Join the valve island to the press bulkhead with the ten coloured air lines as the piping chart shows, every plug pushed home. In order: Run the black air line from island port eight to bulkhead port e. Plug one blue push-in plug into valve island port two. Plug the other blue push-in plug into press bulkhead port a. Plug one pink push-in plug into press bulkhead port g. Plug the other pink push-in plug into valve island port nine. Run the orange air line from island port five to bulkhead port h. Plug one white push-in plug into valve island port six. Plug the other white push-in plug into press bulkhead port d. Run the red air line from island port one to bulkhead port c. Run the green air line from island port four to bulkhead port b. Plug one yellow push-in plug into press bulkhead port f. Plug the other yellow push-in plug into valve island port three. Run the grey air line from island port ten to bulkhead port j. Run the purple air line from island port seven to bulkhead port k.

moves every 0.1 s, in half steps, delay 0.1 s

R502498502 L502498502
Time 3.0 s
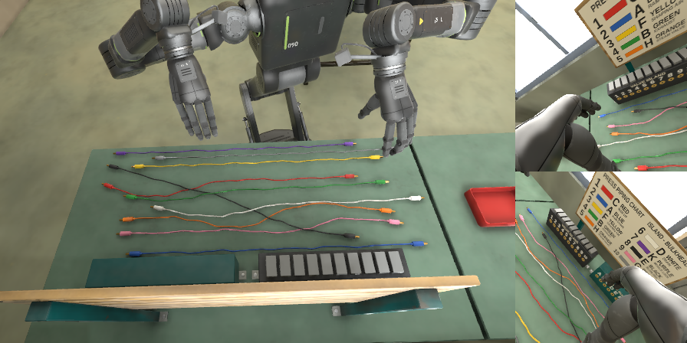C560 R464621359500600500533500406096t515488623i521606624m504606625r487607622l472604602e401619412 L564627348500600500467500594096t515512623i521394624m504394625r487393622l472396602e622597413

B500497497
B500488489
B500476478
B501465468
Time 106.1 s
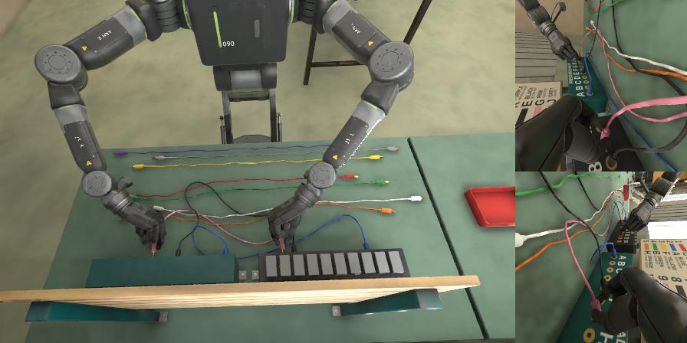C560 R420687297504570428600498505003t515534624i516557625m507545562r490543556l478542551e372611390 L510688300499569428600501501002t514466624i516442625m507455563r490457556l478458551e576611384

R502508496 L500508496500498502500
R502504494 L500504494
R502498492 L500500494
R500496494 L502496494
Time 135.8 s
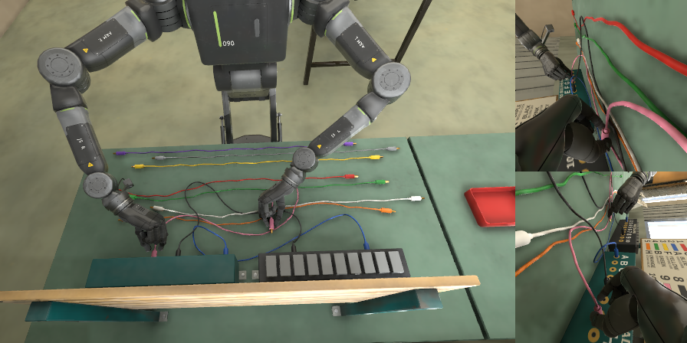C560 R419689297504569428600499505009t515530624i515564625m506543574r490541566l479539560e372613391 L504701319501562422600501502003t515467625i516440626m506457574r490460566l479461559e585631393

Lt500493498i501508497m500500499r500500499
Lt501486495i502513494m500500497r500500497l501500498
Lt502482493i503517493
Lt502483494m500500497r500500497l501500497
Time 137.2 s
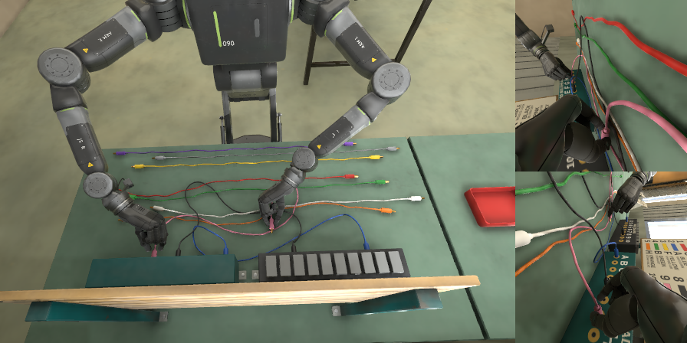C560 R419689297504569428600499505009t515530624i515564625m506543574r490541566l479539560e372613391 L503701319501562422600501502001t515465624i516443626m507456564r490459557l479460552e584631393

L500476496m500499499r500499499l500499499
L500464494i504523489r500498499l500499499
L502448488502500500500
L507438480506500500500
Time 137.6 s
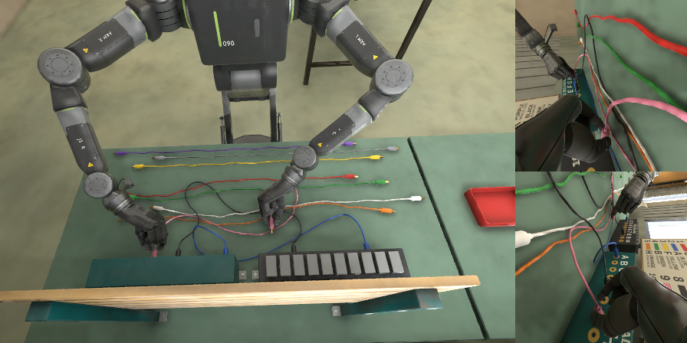C560 R419689297504569428600499505009t515530624i515564625m506543574r490541566l479539560e372613391 L503697318501562422600501502001t515465624i517443626m507455563r490458556l478459551e585627392

L515438464508500500500
L522448451508502500500
L526470443508502500500
L524488445508500500500
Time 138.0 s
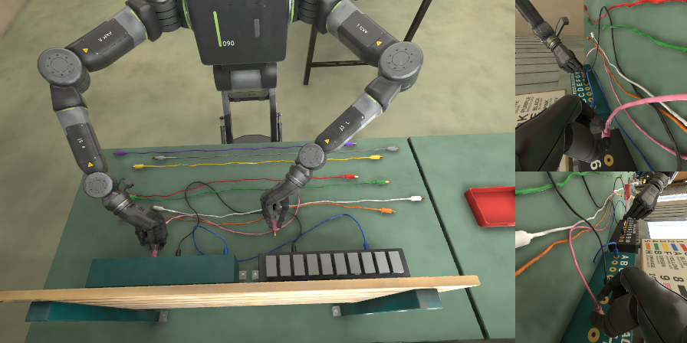C560 R419689297504569428600499504009t515530624i515564625m506543574r490541566l479539560e372613391 L506685311500566425600501501001t515465624i518443626m507455563r490457556l478459551e583613388

L517506457506500500500
L511514470t505476490
L505516484502500500500
L502512494
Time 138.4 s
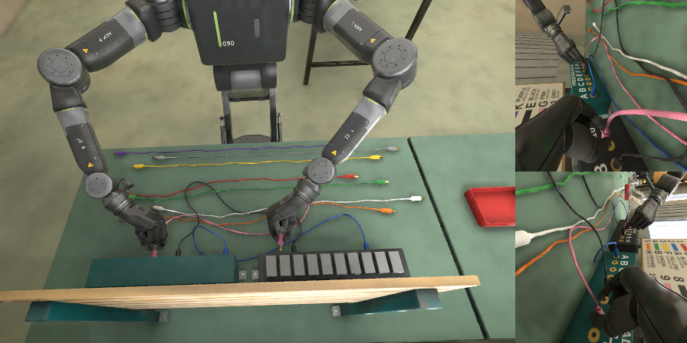C560 R419689297504569428600499505009t515530624i515564625m506543574r490541566l479539560e372613391 L510686301500569428600502501001t515465624i518443626m507455563r490457556l478459551e577609384

hold
hold
hold
hold
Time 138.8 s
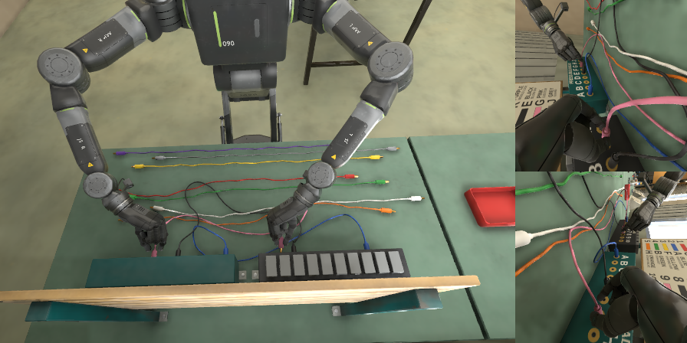C560 R419689297504569428600499504009t515530624i515564625m506543574r490541566l479539560e372613391 L510688300500569428600501501001t515465624i518443626m507455563r490457556l478459551e576611383

hold
L502504500492494500500
L502508498484490499500t506477490
L502508496484492499500
L504502492490494502500
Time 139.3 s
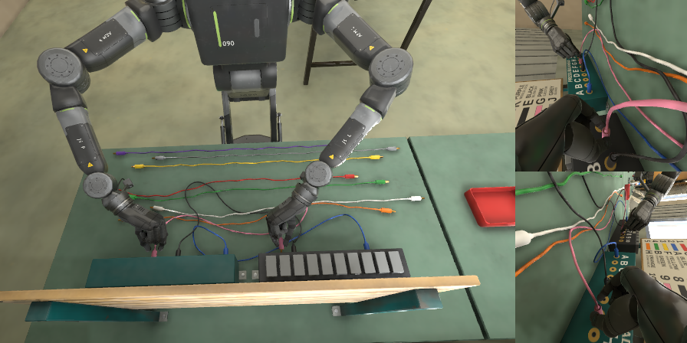C560 R419689297504569428600499505009t515530624i515564625m506543574r490541566l479539560e372613391 L510689299503564424600501505001t516465624i518443626m507455563r490457556l478459551e578616385

L502500492
L500498492498500500500
hold
hold
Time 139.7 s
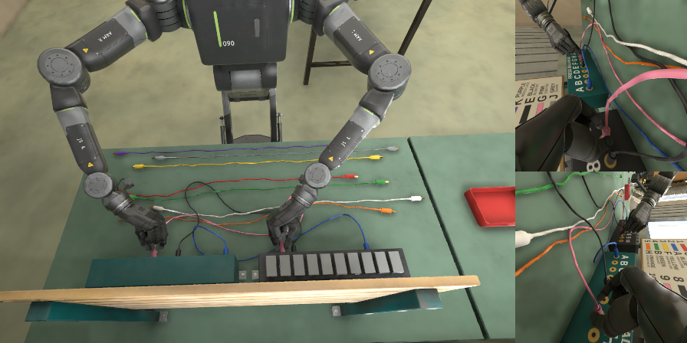C560 R419689297504569428600499504009t515530624i515564625m506543574r490541566l479539560e372613391 L510689297504562422600502507001t519465624i518442626m507455563r490457556l478459551e578620386

hold
hold
Lt502477491i502524489
hold
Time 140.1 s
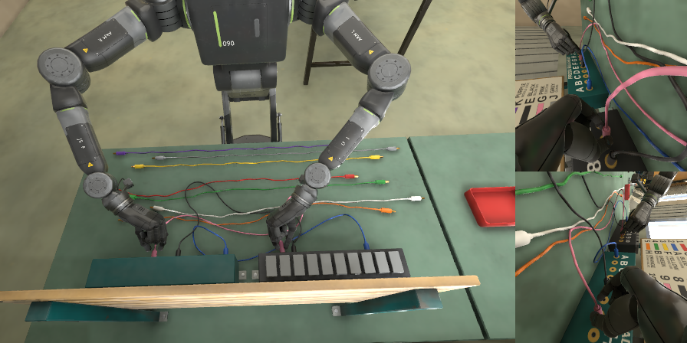C560 R419689297504569428600499505009t515530624i515564625m506543574r490541566l479539560e372613391 L510689297504562422600502507001t519465624i518442626m507455563r490457556l478459551e578620386

L504498500
hold
hold
hold
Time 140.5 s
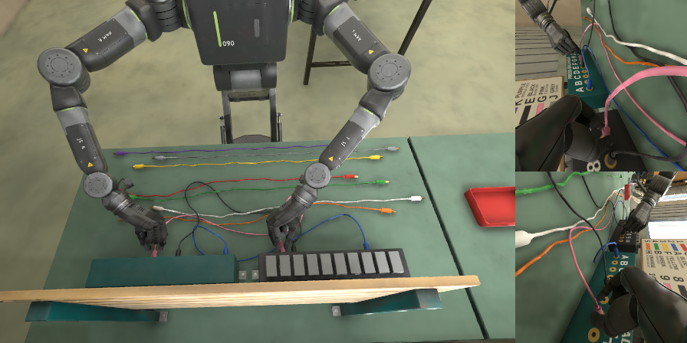C560 R419689297504569428600499504009t515530624i515564625m506543574r490541566l479539560e372613391 L510689297504562422600502506001t519465624i517442626m507455563r490457556l478459551e578620386

L502498498
L502498496
L504498494t501477491
hold
L504498496
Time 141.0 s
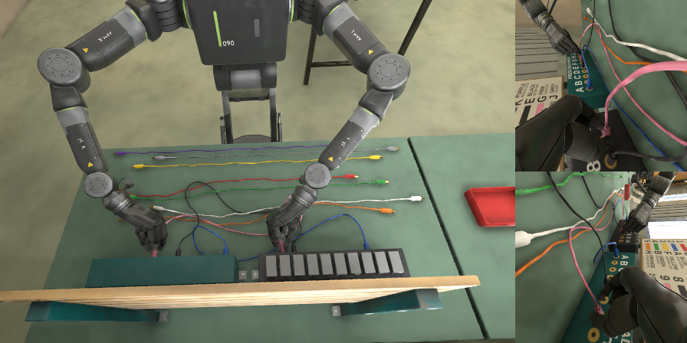C560 R419689297504569428600499505009t515530624i515564625m506543574r490541566l479539560e372613391 L510689297504562422600502506001t519465624i517443626m507455563r490457556l478459551e578620386

hold
hold
L504498502t499477491
L504496506
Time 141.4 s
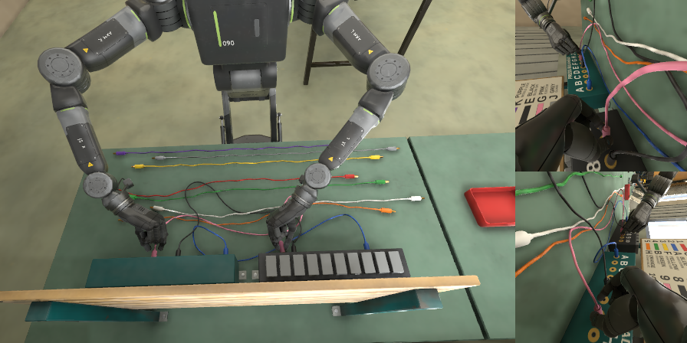C560 R419689297504569428600499505009t515530624i515564625m506543574r490541566l479539560e372613390 L510689297504562422600502506001t519465624i517443626m507455563r490457556l478459551e578620386

L504490510
L502484512
hold
L500494506
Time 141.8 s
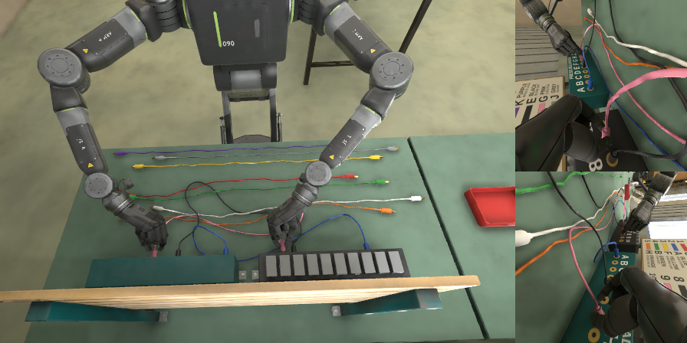C560 R419689297504569428600499505009t515530624i515564625m506543574r490541566l479539560e372613391 L510688299504562422600502507001t517465624i517443626m507455563r490457556l478459551e580619386

hold
hold
L498502500
L494506500
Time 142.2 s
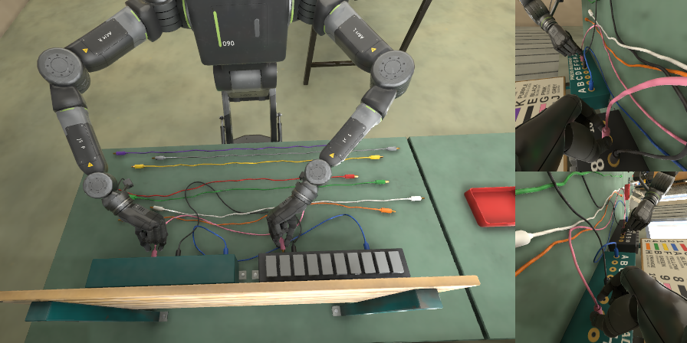C560 R419689297504569428600499504009t515530624i515564625m506543574r490541566l479539560e372613391 L510688299504562422600502507001t516465624i517443626m507455563r490457556l478459551e580619386

L494508498
L496504496
L498502494
L500498494
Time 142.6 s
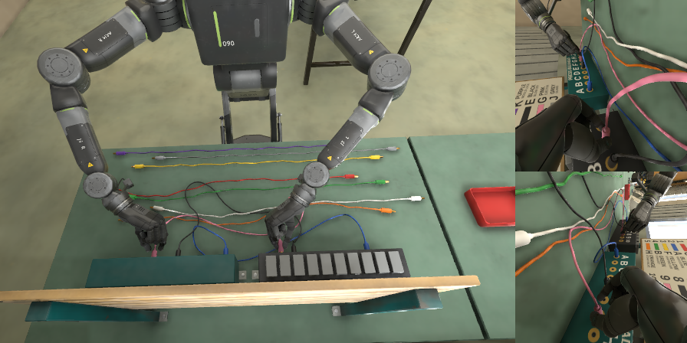C560 R419689297504569428600499505009t515530624i515564625m506543574r490541566l479539560e372613391 L509689298504562422600502507001t516465624i517443626m507455563r490457556l478459551e578620386

hold
hold
hold
hold
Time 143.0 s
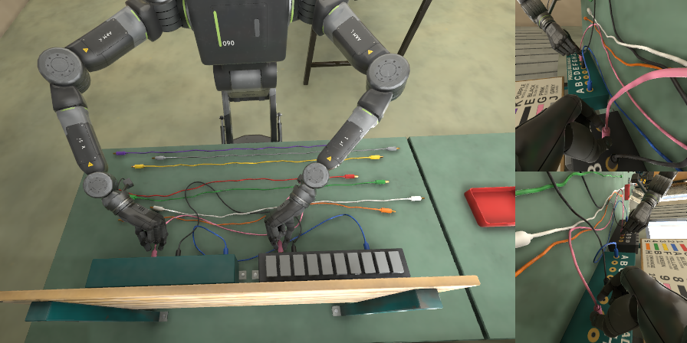C560 R419689297504569428600499505009t515530624i515564625m506543574r490541566l479539560e372613391 L509689298504562422600502506001t517465624i517443626m507455563r490457556l478459551e577620385

L504498504
L504498508
L502500508
L500500504
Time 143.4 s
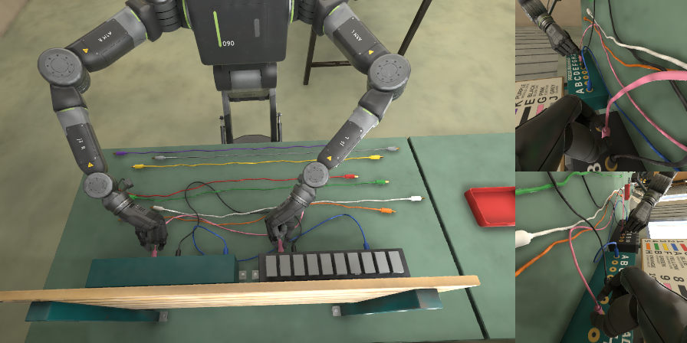C560 R419689297504569428600499505009t515530624i515564625m506543574r490541566l479539560e372613391 L509689298504562422600502507001t516465624i517443626m507455563r490457556l478459551e578620386

L498498498
L498498494
hold
L504496498
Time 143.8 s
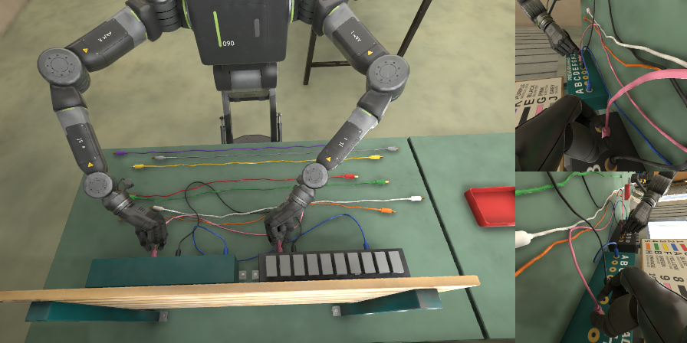C560 R419689297504569428600499505009t515530624i515564625m506543574r490541566l479539560e372613391 L508690298504562422600502507001t517465624i517443626m507455563r490457556l478459551e577621385

L504496498
hold
hold
hold
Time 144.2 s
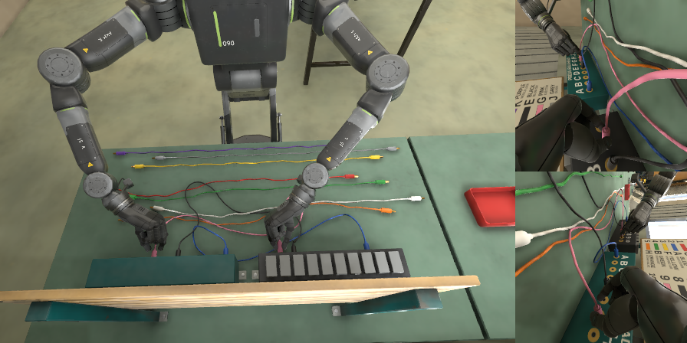C560 R419689297504569428600499505009t515530624i515564625m506543574r490541566l479539560e372613391 L509690298504562422600502506001t517465624i517443626m507455563r490457556l478459551e577620385

hold
L502498504
L502496508
L504492510
L504484510
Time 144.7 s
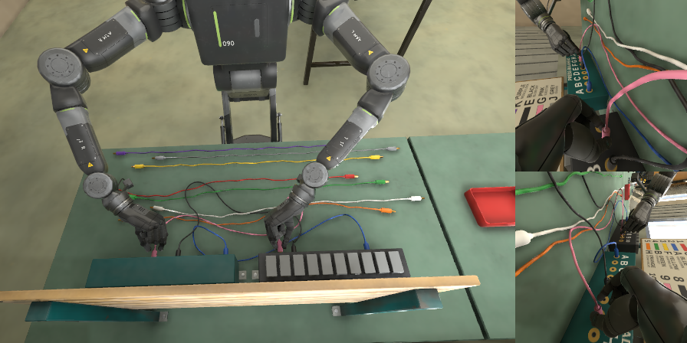C560 R419689297504569428600499505009t515530624i515564625m506543574r490541566l479539560e372613391 L509689298504562422600502507001t516465624i517443626m507455563r490457556l478459551e578620386

L504486510
L502494506
hold
hold
hold
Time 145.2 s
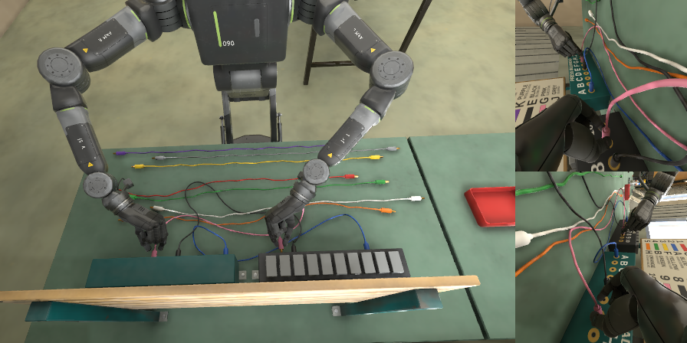C560 R419689297504569428600499504009t515530624i515564625m506543574r490541566l479539560e372613391 L509688299504562422600502507001t516465624i517443626m507455563r490457556l478459551e579619386

L498502502
L496508500
L496508496
L498504494
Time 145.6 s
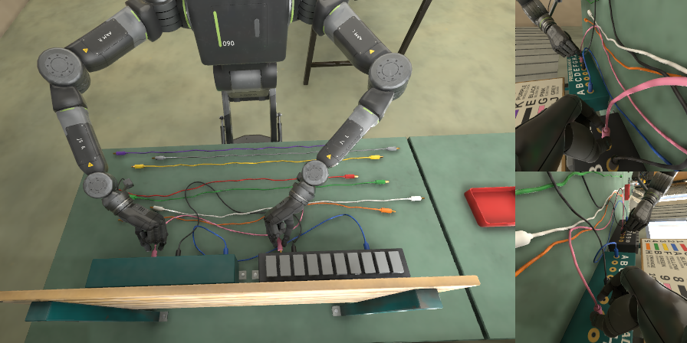C560 R419689297504569428600499505009t515530624i515564625m506543574r490541566l479539560e372613391 L508689299504562422600502507001t516465624i517443626m507455563r490457556l478459551e579620386

L500500494
L502500496
L502498498
hold
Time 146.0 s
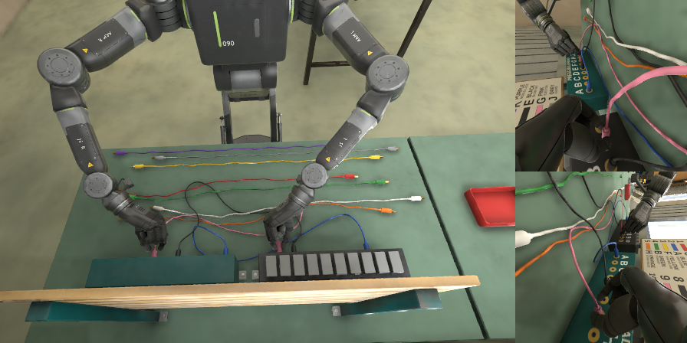C560 R419689297504569428600499505009t515530624i515564625m506543574r490541566l479539560e372613391 L508690298504562422600502507001t516465624i517443626m507455563r490457556l478459551e577621385

hold
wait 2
L502498496
L502498494
hold
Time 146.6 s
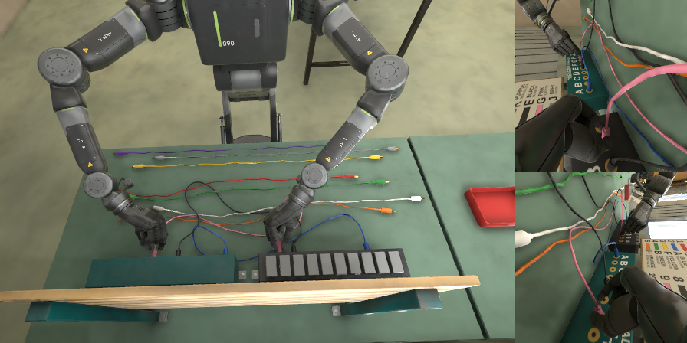C560 R419689297504569428600499505009t515530624i515564625m506543574r490541566l479539560e372613391 L508690298504562422600502506001t517465624i517443626m507455563r490457556l478459551e577621385

hold
L502498502
L504496508
L504490512
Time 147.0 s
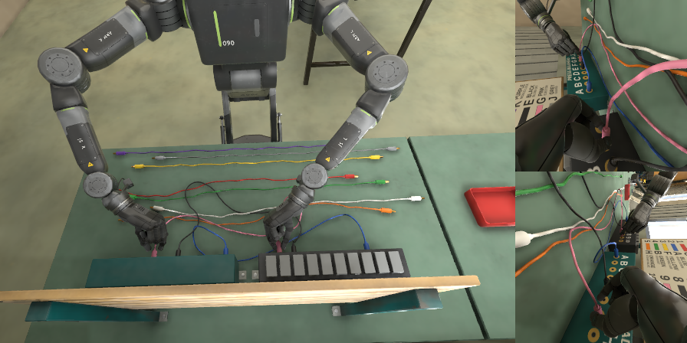C560 R419689297504569428600499504009t515530624i515564625m506543574r490541566l479539560e372613390 L508690298504562422600502507001t516465624i517443626m507455563r490457556l478459551e577621385

L504484514
L504486510
hold
hold
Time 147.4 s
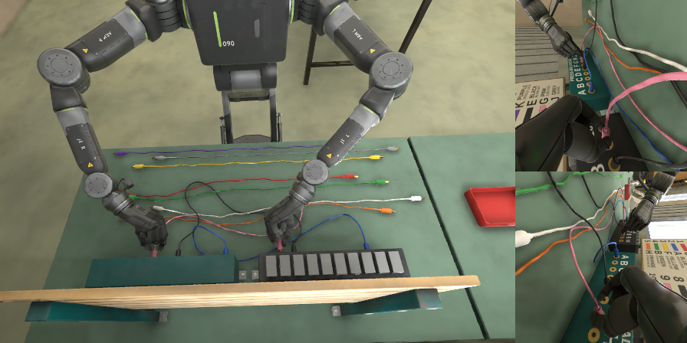C560 R419689297504569428600499505009t515530624i515564625m506543574r490541566l479539560e372613391 L509688299504562422600502507001t516465624i517443626m507455563r490457556l478459551e579619386

hold
L498504500
L496508500
L496508498
